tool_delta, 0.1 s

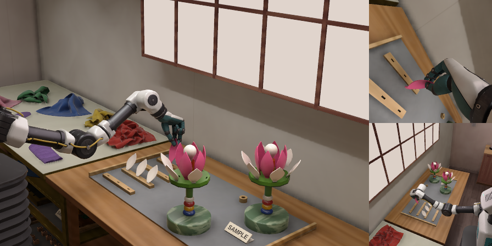R -27 783 2000, 26 93 -26, 64 3 76, 0, tips 15 37 124, 25 50 125, 7 50 126, -10 41 61, -22 40 55. Base. Camera 915, 0 33 94, 100 -1 0

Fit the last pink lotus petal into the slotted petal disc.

R479465509495504472500t500506498i498497499m500497499r500500500l500500500 B500500500
